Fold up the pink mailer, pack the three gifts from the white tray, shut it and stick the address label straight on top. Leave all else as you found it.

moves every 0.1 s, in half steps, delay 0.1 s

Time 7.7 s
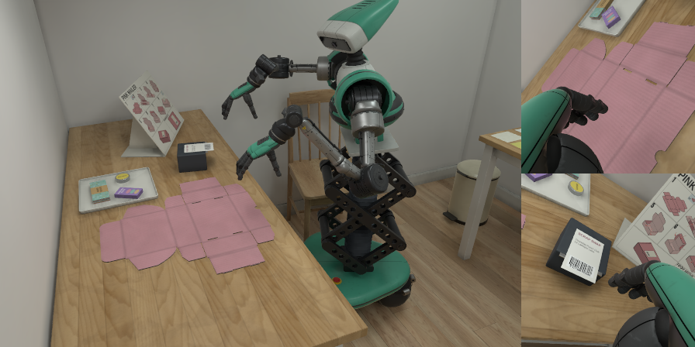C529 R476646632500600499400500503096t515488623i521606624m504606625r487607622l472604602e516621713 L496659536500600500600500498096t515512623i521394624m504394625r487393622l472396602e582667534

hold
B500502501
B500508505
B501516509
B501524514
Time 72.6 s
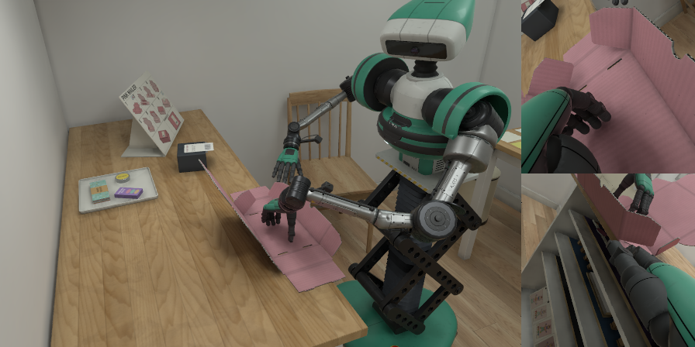C529 R523700591492593465480464409030t556604574i527644596m505654602r482645597l460624584e593633672 L513688499500600502544502410076t515499624i521407625m504408625r487407622l472406607e601653457

hold
hold
R497522497500504500500 L496512499498498499500
R494542495499508502500 L490522497496496499500
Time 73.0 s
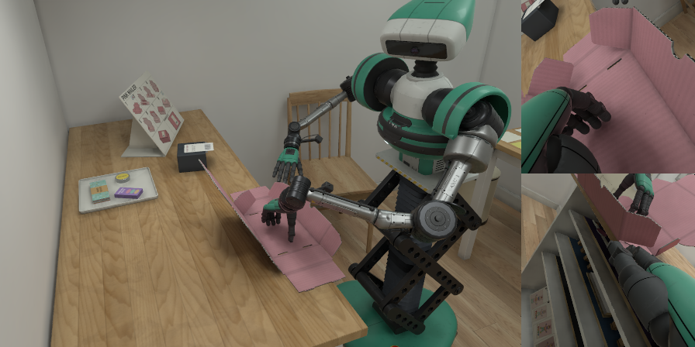C529 R523700591492593465480464409030t555604574i527644596m505654602r482645597l460624584e594633672 L513688499500600502544502410076t515499624i521407625m504408625r487407622l472406607e601653457

R492554494497510500500 L487528497496494499500
R491552492497510500500 L487526497
R483542486499508502500 L494526495498496499500m499499501
R470528480502508501500 L495526493t496497500
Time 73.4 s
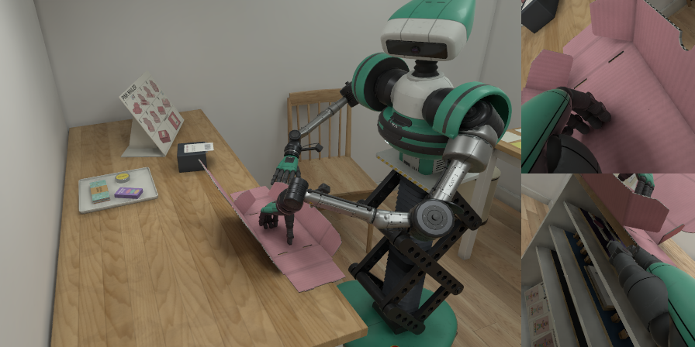C529 R522709590490593464474463411030t555604574i527644596m505654602r482645597l460624584e593639669 L511690499500600500547500412078t518501624i521408625m505409624r487407622l472406607e600653459

R461508475500506500500e467508493 Lt496496500m498498501
R462490476500504500500 Lm498497502
R474470484 Lt495495501i499500501m497497502
R485456490500498500500 Lt494494501m497497502
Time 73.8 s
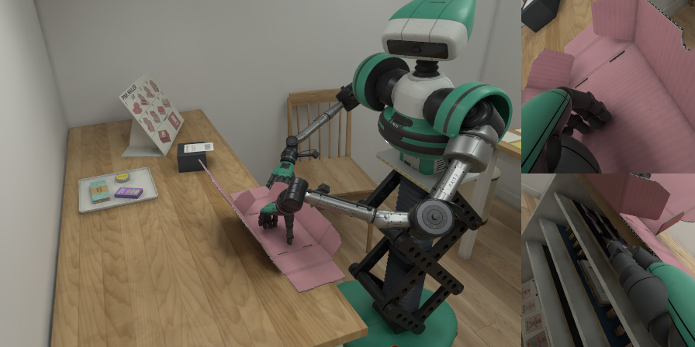C529 R516711585488593464471462412030t555604574i527644596m505654602r482645597l460624584e588641667 L511691499500600500547500412078t518502624i521407625m505409624r487407622l472406607e600653459

R467462493500486500500
R445474491501474498500 Lt493494500m497496501
R446464486501472498500 Lt495495500i501499500m499498501
R469446484501478498500e453482494 Lt498491501i501502500m500501501
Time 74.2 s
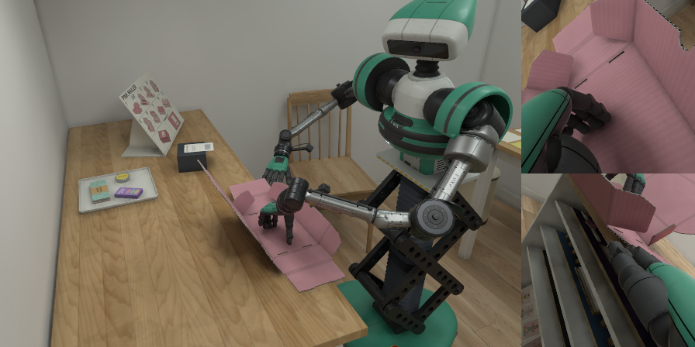C529 R510704584491593464479463410029t555604574i527644596m505652603r482645597l460624584e581640667 L511690499499600500548500412077t517500624i520407626m504409625r487407622l472406607e600653459

R491436477504482498500m498502498 L501528496t498485501i501506501m501503501
R499434470508484499500m498502497 Li500506500m500503500
R505440460511486499500
R509446452511490499500 Lt498484500i500507500
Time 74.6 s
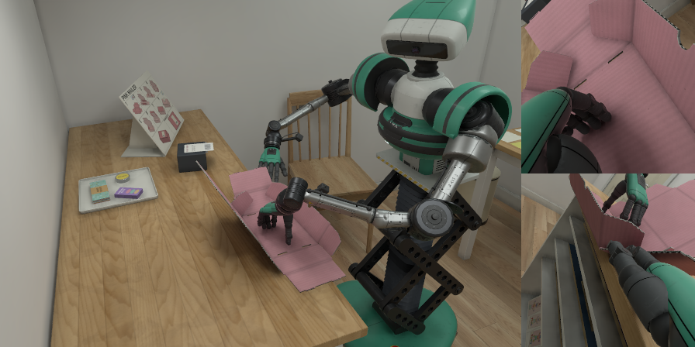C529 R507693579497594466492466406029t555604574i527644596m504651605r482645597l460624584e572635666 L511690499499600500548500412077t517500625i521407626m504409625r487407622l472406607e600653459

R518456444510496498500 Lt498485501i500506501
R522466443508500499500 Lt498488501i500505501m500502501
R519484453506500500500 Lt498491501i500503501m500501501
R509496468m502503496 Lt498493500i500503500
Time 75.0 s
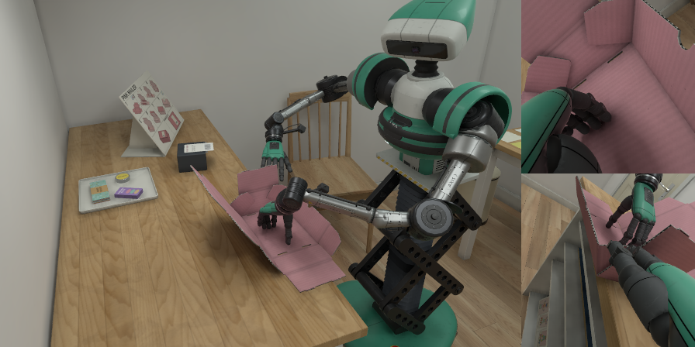C529 R511683570499596473495473404029t555604574i527644596m503651604r482645597l460624584e567632665 L511690499500600500548500412075t517499625i521407626m504409625r487407622l472406607e599653459

R503504484m502503497 Lt498489500i500505500m500502500
R495500491500498500500 Lt499484500i500507500m500503500
R473486488500490500500 Lt498487501i500506501
R451470480503482500500m502503497 Lt498490501i500504501m500501501
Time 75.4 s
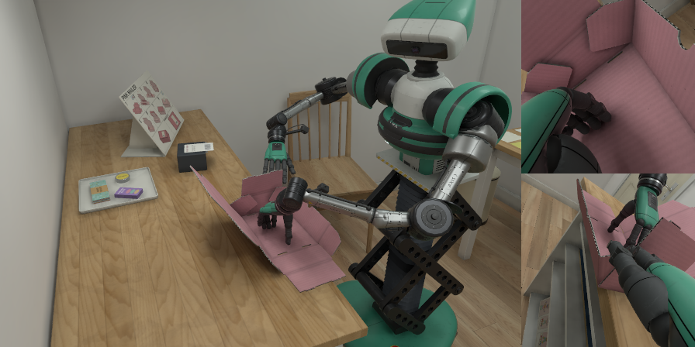C529 R512683566499597474496474404029t555604574i527644596m504653602r482645597l460624584e565634664 L511690499500600500548500412076t517499624i521408625m504409624r487407622l472406607e599653459

R438456474504478501500m501503496 Lt498493501i500503501
R441452474507478501500 Lt498494500i500502500m500500501
R450444476510480501500m500502498 Lt498491500i500504500m500501500
R460438477514482502500 Lt498487500i500506500m500502500
